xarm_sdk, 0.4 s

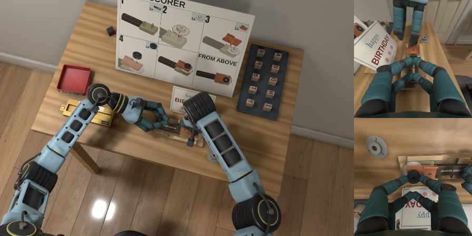R 571 -16 860, 14 2 -99, -7 100 1, 19, tips 18 -16 130, 19 19 131, -19 4 127, -19 -5 127. L 542 93 855, 9 -88 -47, -100 -10 0, 0, tips 19 5 130, 19 -8 131, -19 -7 130, -19 6 130. Base. Camera 177 -91 1964, 33 12 -94, 35 -94 0
right.set_servo_cartesian([571.4, -15.7, 860.3, 179.6, 8.2, -175.8])
right.set_gripper_position(146)
right.move_thumb(18.0, -16.2, 130.4)
right.move_index(18.6, 19.3, 131.2)
right.move_middle(-18.6, 4.5, 126.8)
right.move_ring(-18.6, -4.7, 126.9)
left.set_servo_cartesian([541.7, 93.1, 855.0, -179.7, -62.0, -84.6])
left.set_gripper_position(0)
left.move_thumb(18.6, 5.2, 130.3)
left.move_index(18.6, -7.9, 130.5)
left.move_middle(-18.6, -6.9, 130.1)
left.move_ring(-18.6, 6.1, 130.0)
base.move(0.0, 0.0, 0.0)

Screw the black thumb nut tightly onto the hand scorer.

right.set_servo_cartesian([569.6, -16.5, 860.6, 180.1, 8.1, -181.4])
right.set_gripper_position(34)
right.move_thumb(18.4, 17.9, 109.3)
right.move_index(18.6, -29.2, 94.2)
right.move_middle(-18.6, -27.8, 98.5)
right.move_ring(-18.6, 27.6, 98.6)
left.set_servo_cartesian([541.2, 93.5, 851.3, -180.0, -61.8, -84.3])
left.set_gripper_position(4)
left.move_thumb(18.6, 3.1, 129.3)
left.move_index(18.6, -4.3, 129.1)
left.move_middle(-18.6, -2.9, 128.6)
left.move_ring(-18.6, 3.8, 129.3)
base.move(-0.1, -0.1, 0.0)
